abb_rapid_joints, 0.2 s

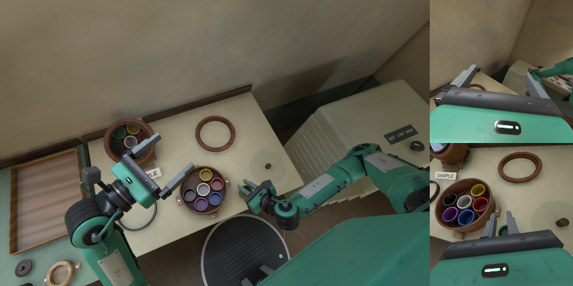R joints 22 39 -90 133 -28 -84 -99, 353 -85 99, 77 15 -63, 20 -98 0, 22. L joints 15 19 1 133 -92 72 -21, 468 109 443, 29 -96 -7, -95 -29 13, 110. Torso joints 787. Camera 279 116 871, 34 -23 -91, -50 -86 3
T_ROB_R: MoveAbsJ [22.3,39.3,-90.1,132.6,-28.5,-84.1,-99.0], vmax, fine, tool0;
T_ROB_R: g_MoveTo 22.5;
T_ROB_L: MoveAbsJ [15.3,19.3,0.7,132.7,-92.0,72.4,-20.9], vmax, fine, tool0;
T_ROB_L: g_MoveTo 110.0;
Set_torso [786.5];

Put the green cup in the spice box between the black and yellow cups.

T_ROB_R: MoveAbsJ [20.3,44.9,-92.4,135.2,-32.2,-81.2,-97.7], vmax, fine, tool0;
T_ROB_L: MoveAbsJ [15.3,19.3,0.7,132.6,-92.0,72.4,-20.9], vmax, fine, tool0;
